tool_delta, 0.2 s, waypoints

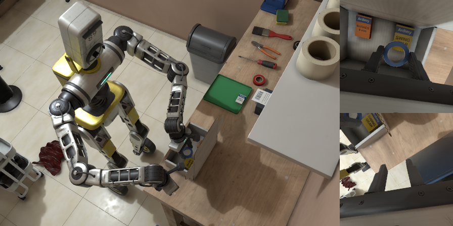R -111 1340 461, 20 97 16, 62 0 -78, 40. L -51 1457 651, 22 97 -13, -52 1 -85, 51. Base. Camera 1560, -7 86 50, 100 9 0

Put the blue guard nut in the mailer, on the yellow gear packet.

R500500500 L508515523499501500491 B500500500
